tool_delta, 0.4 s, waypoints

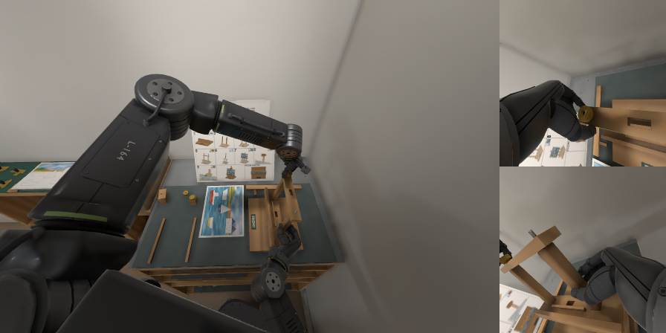R 126 568 251, -9 23 97, 98 20 4, 15, tips 13 23 104, 19 50 106, 3 51 105, -11 50 102, -23 46 92. L 140 461 404, -23 97 -2, -71 -18 -68, 20, tips 12 -17 104, 13 -62 106, 5 -36 60, -9 -34 52, -18 -33 48. Base. Head 17 46. Camera 722, 0 72 69, 100 0 0

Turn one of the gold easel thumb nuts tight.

R500500500500500500486t501522492i499487495m500494498r501495498l500500500 L500499498502500457480t500493500i500511499m499500502r500500503l501500502 B500500500
